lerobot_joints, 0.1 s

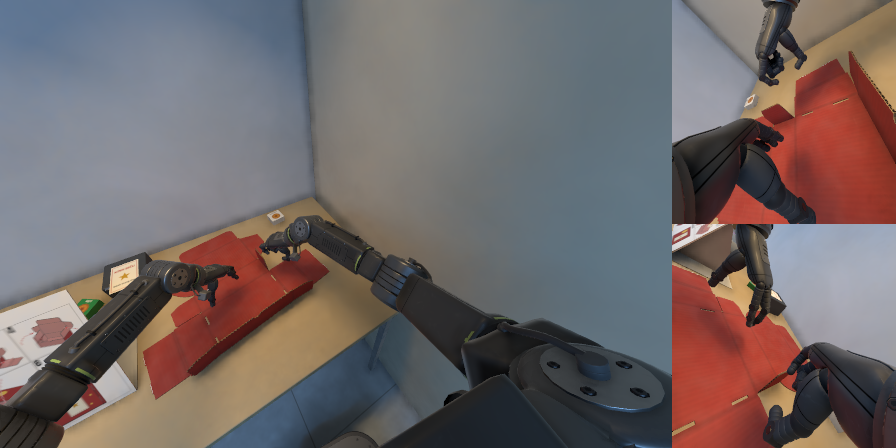R joints 50 12 -47 50 67 -45 -38, 658 -41 888, 11 13 -99, 62 76 17, 28, tips 13 11 91, 13 67 91, 5 37 63, -8 34 56, -18 33 50. L joints 50 29 -61 72 61 -51 -9, 605 125 879, -4 3 -100, -75 66 5, 81, tips 12 10 103, 18 -89 104, 3 -90 105, -11 -90 102, -24 -88 86. Torso joints 812. Base. Head -23 43. Camera 131 -33 1488, 68 -29 -68, -39 -92 0
{"right_j1.pos": 49.9, "right_j2.pos": 11.6, "right_j3.pos": -46.9, "right_j4.pos": 50.1, "right_j5.pos": 67.4, "right_j6.pos": -45.1, "right_j7.pos": -38.0, "right_grip.pos": 35, "right_thumb_x.pos": 12.8, "right_thumb_y.pos": 11.5, "right_thumb_z.pos": 90.6, "right_index_x.pos": 13.1, "right_index_y.pos": 67.5, "right_index_z.pos": 91.4, "right_middle_x.pos": 5.3, "right_middle_y.pos": 36.9, "right_middle_z.pos": 62.5, "right_ring_x.pos": -8.3, "right_ring_y.pos": 33.8, "right_ring_z.pos": 55.6, "right_little_x.pos": -17.8, "right_little_y.pos": 32.9, "right_little_z.pos": 50.3, "left_j1.pos": 50.0, "left_j2.pos": 29.3, "left_j3.pos": -61.0, "left_j4.pos": 71.6, "left_j5.pos": 60.7, "left_j6.pos": -51.3, "left_j7.pos": -8.6, "left_grip.pos": 100, "left_thumb_x.pos": 12.4, "left_thumb_y.pos": 10.2, "left_thumb_z.pos": 102.9, "left_index_x.pos": 17.6, "left_index_y.pos": -89.0, "left_index_z.pos": 104.3, "left_middle_x.pos": 3.4, "left_middle_y.pos": -89.9, "left_middle_z.pos": 105.1, "left_ring_x.pos": -10.5, "left_ring_y.pos": -90.0, "left_ring_z.pos": 102.2, "left_little_x.pos": -23.7, "left_little_y.pos": -87.9, "left_little_z.pos": 85.7, "t1.pos": 812.3, "forward.pos": 0.0, "left.pos": 0.0, "turn_left.pos": 0.0, "pan.pos": -23.0, "tilt.pos": 42.5}

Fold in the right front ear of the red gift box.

{"right_j1.pos": 51.4, "right_j2.pos": 9.2, "right_j3.pos": -46.8, "right_j4.pos": 46.3, "right_j5.pos": 67.9, "right_j6.pos": -44.5, "right_j7.pos": -40.1, "right_grip.pos": 35, "right_thumb_x.pos": 12.8, "right_thumb_y.pos": 10.8, "right_thumb_z.pos": 90.2, "right_index_x.pos": 12.9, "right_index_y.pos": 67.4, "right_index_z.pos": 91.6, "right_middle_x.pos": 4.5, "right_middle_y.pos": 36.9, "right_middle_z.pos": 62.7, "right_ring_x.pos": -8.4, "right_ring_y.pos": 34.1, "right_ring_z.pos": 55.9, "right_little_x.pos": -17.2, "right_little_y.pos": 33.0, "right_little_z.pos": 50.3, "left_j1.pos": 50.2, "left_j2.pos": 29.8, "left_j3.pos": -60.6, "left_j4.pos": 70.6, "left_j5.pos": 61.4, "left_j6.pos": -51.1, "left_j7.pos": -9.9, "left_grip.pos": 100, "left_thumb_x.pos": 12.4, "left_thumb_y.pos": 10.2, "left_thumb_z.pos": 102.9, "left_index_x.pos": 17.7, "left_index_y.pos": -89.1, "left_index_z.pos": 104.2, "left_middle_x.pos": 3.4, "left_middle_y.pos": -90.0, "left_middle_z.pos": 105.1, "left_ring_x.pos": -10.5, "left_ring_y.pos": -90.1, "left_ring_z.pos": 102.1, "left_little_x.pos": -23.7, "left_little_y.pos": -87.9, "left_little_z.pos": 85.7, "t1.pos": 812.3, "forward.pos": -3.1, "left.pos": -2.4, "turn_left.pos": -0.3, "pan.pos": -23.0, "tilt.pos": 42.5}
